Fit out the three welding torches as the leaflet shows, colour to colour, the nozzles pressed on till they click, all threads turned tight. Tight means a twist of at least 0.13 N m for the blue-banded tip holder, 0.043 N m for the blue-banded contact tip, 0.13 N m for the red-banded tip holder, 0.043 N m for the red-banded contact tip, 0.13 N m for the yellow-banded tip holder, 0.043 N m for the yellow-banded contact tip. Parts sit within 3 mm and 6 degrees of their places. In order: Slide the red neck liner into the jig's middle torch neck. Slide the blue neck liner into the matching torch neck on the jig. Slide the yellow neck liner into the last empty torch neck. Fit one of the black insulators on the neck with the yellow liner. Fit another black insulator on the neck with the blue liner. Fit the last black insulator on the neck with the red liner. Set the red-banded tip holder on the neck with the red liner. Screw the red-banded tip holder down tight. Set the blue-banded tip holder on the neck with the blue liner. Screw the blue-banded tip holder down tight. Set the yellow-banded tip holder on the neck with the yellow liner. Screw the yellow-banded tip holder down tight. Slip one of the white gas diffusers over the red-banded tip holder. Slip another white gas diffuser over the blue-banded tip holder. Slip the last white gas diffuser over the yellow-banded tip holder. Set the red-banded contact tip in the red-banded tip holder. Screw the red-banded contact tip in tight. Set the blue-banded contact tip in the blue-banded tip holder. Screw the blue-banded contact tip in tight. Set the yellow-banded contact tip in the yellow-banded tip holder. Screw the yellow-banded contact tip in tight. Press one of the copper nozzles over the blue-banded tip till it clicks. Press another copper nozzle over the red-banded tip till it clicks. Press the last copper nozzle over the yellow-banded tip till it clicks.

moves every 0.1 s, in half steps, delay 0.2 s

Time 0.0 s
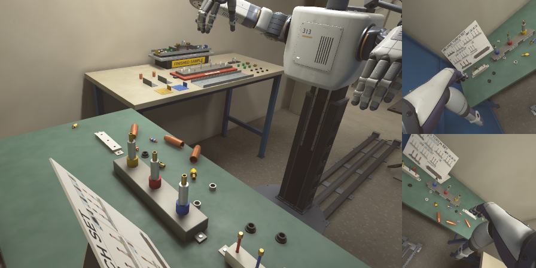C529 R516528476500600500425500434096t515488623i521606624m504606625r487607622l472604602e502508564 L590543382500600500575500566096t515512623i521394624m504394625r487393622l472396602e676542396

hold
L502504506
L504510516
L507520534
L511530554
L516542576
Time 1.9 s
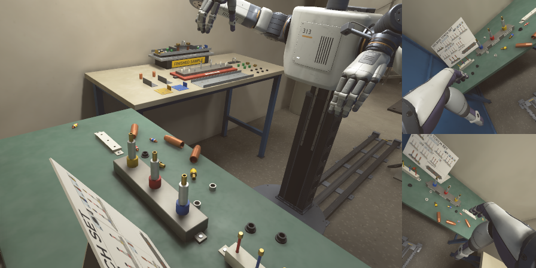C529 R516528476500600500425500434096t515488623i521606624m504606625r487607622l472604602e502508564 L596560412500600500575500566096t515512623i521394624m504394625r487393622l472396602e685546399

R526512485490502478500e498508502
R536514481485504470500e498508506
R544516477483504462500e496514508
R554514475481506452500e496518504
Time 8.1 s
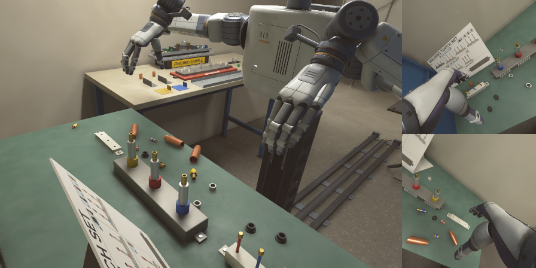C529 R460561465500600500425500434096t515488623i521606624m504606625r487607622l472604602e460536559 L546560367500600500575499566096t515512623i521394624m504394625r487393622l472396602e635546353

hold
hold
B500500500
Li499500500m500510500r500504501
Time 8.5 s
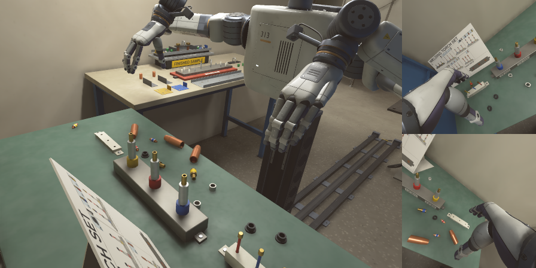C529 R461560465500600500425500434096t515488623i521606624m504606625r487607622l472604602e460536560 L547560368500600500575500566096t515512623i521394624m504394625r488393622l472396602e635546354

Li497500500m500534493r500524499l501512505
Li495500500m501555471r501558481l504543504
Li495500500m502550457r502560455l507563481
Lm502528461r503539449l506551456
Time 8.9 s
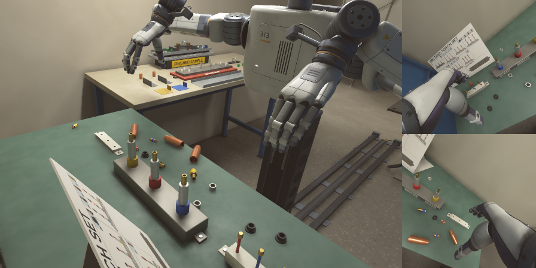C529 R461560465500600500425500434096t515488623i521606624m504606625r487607622l472604602e460536560 L547560368500600500575500566096t515512623i520394624m504407625r488400622l472398603e635546354

Lr501512466l503523456
Lm501503492r501501488
Lm500500495l500500494
Lt500492502i500514502r500499496l500499497
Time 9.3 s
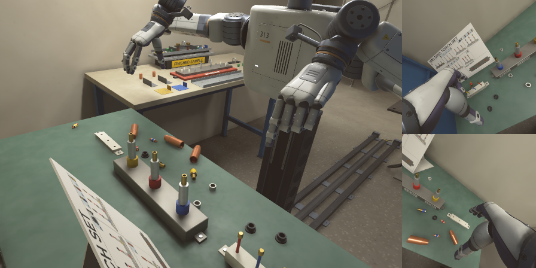C529 R461560465500600500425500434096t515488623i521606624m504606625r487607622l472604602e460536560 L547560367500600500575500566072t515512623i515395624m506456580r490460572l479463569e635546354

L498504496t500488502i500517502m500499497
L494510492500498500500t500487501i500515501
L490518488500496500500t500489500i500511500
L486526484500494500500t500491500i500511500
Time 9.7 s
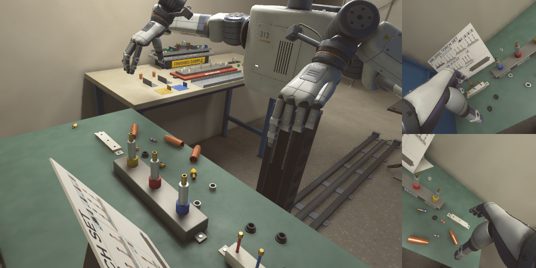C529 R461560465500600500425500434096t515488623i521606624m504606625r487607622l472604602e460536560 L547560367500600500575500566060t515506625i515406626m506456575r490460567l478461560e635546354

L482532478500494500500t500490500i500511500
L480536476500492500500t500490500i500511500
L479538474500492500500t500491500i500512500
L480538476500492500500t500491500i500512500
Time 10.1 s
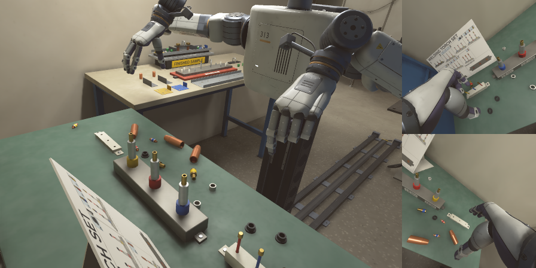C529 R461560465500600500425500434096t515488623i521606624m504606625r487607622l472604602e460536560 L544565364500600500573500569040t515493625i515420626m506456574r490460566l478461560e634548354

L479536474498492500500t500491500i500506500
L480536476498492500500t500490500i500505500
L480536476500492500500t500489500
L479538474500492500500t500494499i501509498m500500499r500500499l501500499
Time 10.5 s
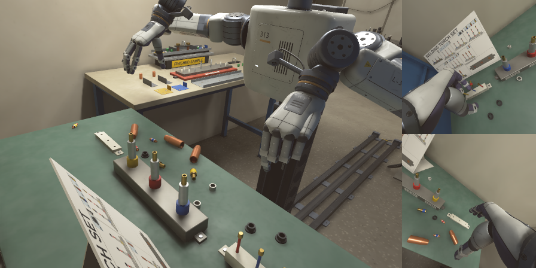C529 R461560465500600500425500434096t515488623i521606624m504606625r487607622l472604602e460536560 L540573359501600500569499573022t515482625i515433626m506456574r490460566l478461560e632552354

L479536474500492502500t500499499i500501499m499500500l501500500
L479538474498492502500t500498500
L479536474498492500500i499496501m500500501
L480536476500492500500
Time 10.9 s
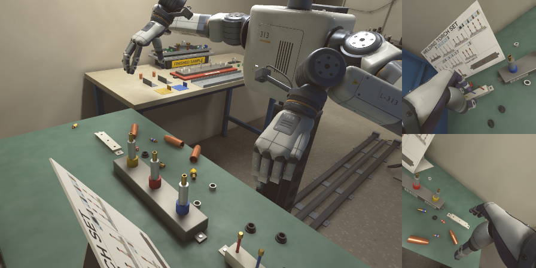C529 R461560465500600500425500434096t515488623i521606624m504606625r487607622l472604602e460536560 L535580354500600501565499576010t515473624i516440625m506456574r490460566l479461559e629556354

L478536476500492500500
L478536476500492500500
L480536476500492500500
L482536478500494500500
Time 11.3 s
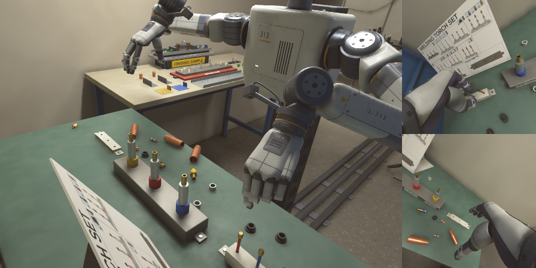C529 R461560465500600500425500434096t515488623i521606624m504606625r487607622l472604602e460536560 L531588349500600500560500580010t515471625i515436626m506456575r490460566l479461560e626560355

L486534480498494500500
L490530484
L494524492
L496518496500498502500
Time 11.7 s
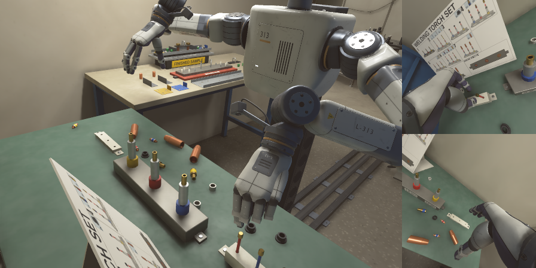C529 R461560465500600500425500434096t515488623i521606624m504606625r487607622l472604602e460536560 L527595344501600500556499583010t515471625i515436626m506456575r490460566l479461560e623563355

L498512498
L500506500
hold
hold
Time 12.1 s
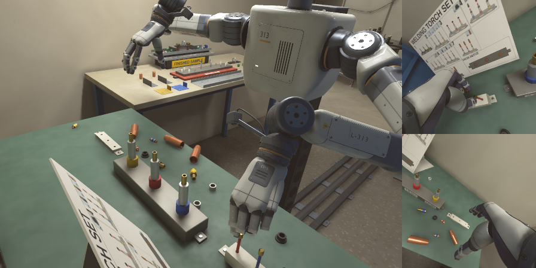C529 R461560465500600500425500434096t515488623i521606624m504606625r487607622l472604602e460536560 L526599343500600500555500584010t515471625i515436626m506456575r490460566l479461560e622565356

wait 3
L502506500
L502512500
L502520500500502498500
L502522500
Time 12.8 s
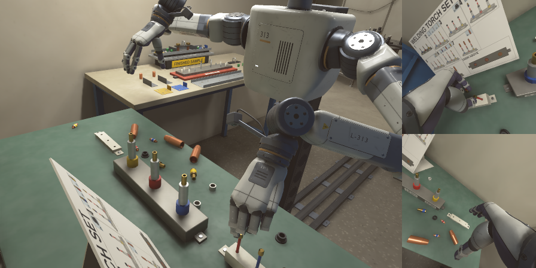C529 R461560465500600500425500434096t515488623i521606624m504606625r487607622l472604602e460536560 L526600343500600500555500584010t515471625i515436626m506456575r490460566l479461560e623565356

L502522502
L502514502e504498500
L500506500
hold
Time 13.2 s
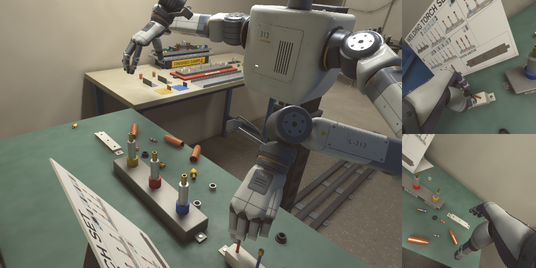C529 R461560465500600500425500434096t515488623i521606624m504606625r487607622l472604602e460536560 L527604343501600500556500583010t515471625i515436626m506456575r490460566l479461560e623567357

hold
hold
Lt500494500i501506500
hold
Lt500494500i501506500
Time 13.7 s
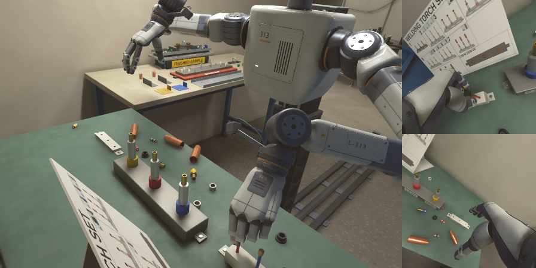C529 R461560465500600500425500434096t515488623i521606624m504606625r487607622l472604602e460536560 L527605343501600500556500583010t515471625i515436626m506456575r490460566l479461560e623566356

Lt499494500i500506500
Lt499494500i500506500
Lt500497499i500503499
Lt501493497i501507497m500500498r500500499l500500498
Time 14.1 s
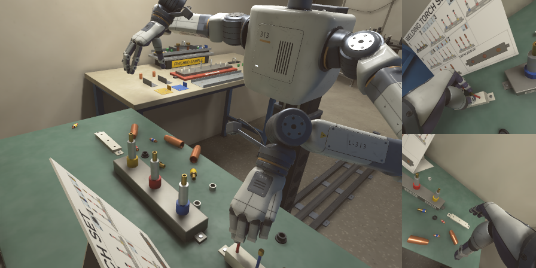C529 R461560465500600500425500434096t515488623i521606624m504606625r487607622l472604602e460536560 L527605343501600500556500583000t515464625i516442626m506456575r490460566l479461560e623566356

Lt502489495i502511495m500500497r500500497
Lt501488495i502512495m500500497l501500497
Lt501487496i502512496m500500497r500500497
Lm500500497r500500497l501500498
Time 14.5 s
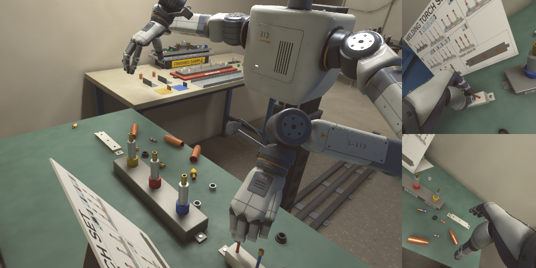C529 R461560465500600500425500434096t515488623i521606624m504606625r487607622l472604602e460536560 L527605343501600500556500583000t515464624i516443625m506456572r490460564l479461558e623566356

Lm500500497l500500498
Lm500500497r500500497l500500498
L500498500
L500492500t502488496m500500497r500499497l500499498
L500480500
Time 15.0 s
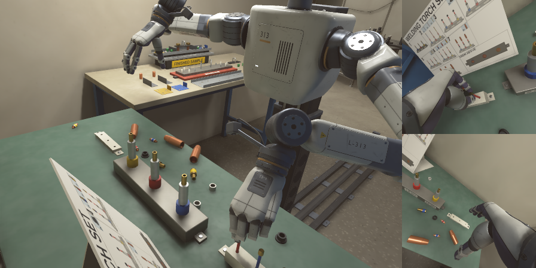C529 R461560465500600500425500434096t515488623i521606624m504606625r487607622l472604602e460536560 L527605343501600500556500583000t515463624i516443626m506456569r490460561l479460555e623566356

L500468500
L500450500500502500500m500500497r500499498l500499498
L500430500500506500500
L498414502500508500500
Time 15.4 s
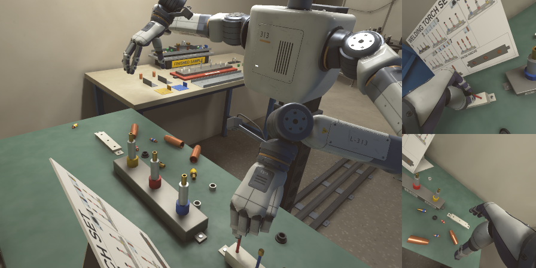C529 R461560465500600500425500434096t515488623i521606624m504606625r487607622l472604602e460536560 L527601343501600500556500583000t515463624i516443626m506456566r490459558l478459553e623565356

L492404508500512500500m500499499r499499499
L478406520500516500500
L461420537500518500500
L441444553500518498500e426484489
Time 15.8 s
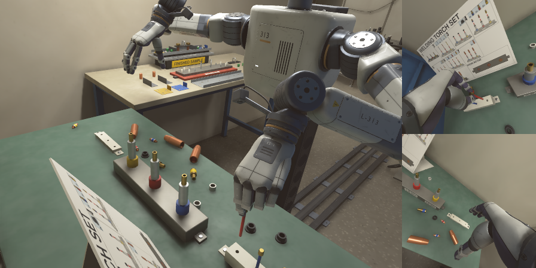C529 R461560465500600500425500434096t515488623i521606624m504606625r487607622l472604602e460536560 L526585344500600500560500580000t515463624i516443626m507455563r490458556l478459551e621560354

L423462572500518498500
L414474582500518500500
L408480586500518500500
L408482586500516500500
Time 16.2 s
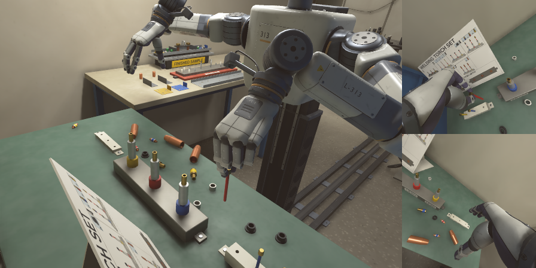C529 R461560465500600500425500434096t515488623i521606624m504606625r487607622l472604602e460536560 L516572354501600499570500572000t515463624i516443626m507455563r490458556l478459551e606557352

L408480588500518500500
L410482586500518500500
L412484584500518500500e405482534
L421488576500514502500
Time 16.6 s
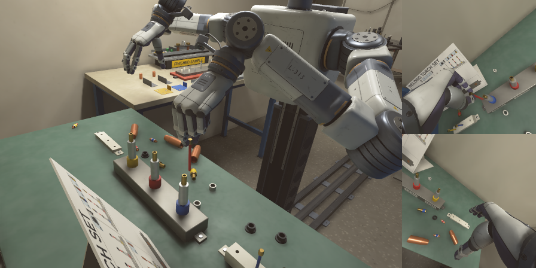C529 R461560465500600500425500434096t515488623i521606624m504606625r487607622l472604602e460536560 L497568372501600499578500563000t515463624i516443626m507455563r490458556l478459551e583556356

L439494559500512502500
L459502541500508500500
L476506520500504500500
L490506508
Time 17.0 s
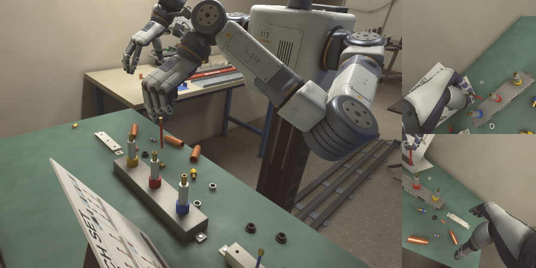C529 R461560465500600500425500434096t515488623i521606624m504606625r487607622l472604602e460536560 L481565387501600499584500554000t515463624i516443626m507455563r490458556l478459551e566553363

hold
L500500500
hold
hold
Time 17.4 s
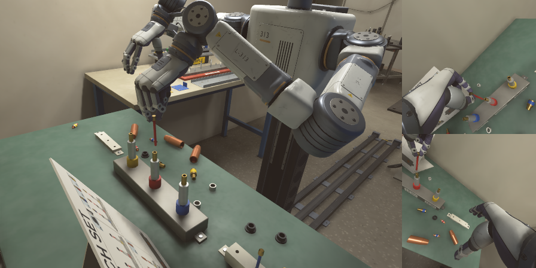C529 R461560465500600500425500434096t515488623i521606624m504606625r487607622l472604602e460536560 L478566390501600499585499552000t515463624i516443626m507455563r490458556l478459551e563553365

hold
L500504500500502502500
L500508500
L502514500502500504500
L502518502502500504500
L502516502
